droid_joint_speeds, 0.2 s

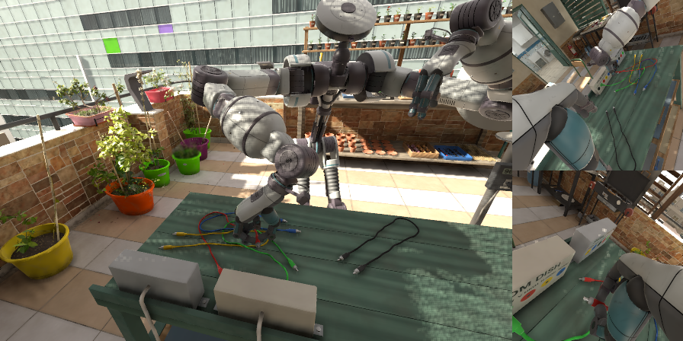R joints 125 51 -116 90 -108 95 -45, 759 -450 96, 2 6 -100, -10 -99 -6, 0, tips 23 45 132, 27 70 135, 9 56 78. L joints 101 42 -44 121 87 -92 18, 587 73 392, 0 1 -100, -58 82 1, 119, tips 22 14 152, 30 -130 154, 6 -130 154. Torso joints 468. Base. Camera 1233 -474 568, -88 6 -47, 9 100 -4

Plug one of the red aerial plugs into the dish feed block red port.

[-0.12, -0.29, 0.12, -0.09, 0.49, 0.22, 1.02, 1.00, 0.000, 0.000, 0.000, 0.000, 0.000, 0.000, 0.000, 0.000, 0.000, 0.02, -0.01, 0.00, 0.00, 0.00, -0.01, 0.01, 0.00, 0.000, 0.000, 0.000, 0.000, 0.000, 0.000, 0.000, 0.000, 0.000, -0.004, 0.000, 0.000, 0.00]
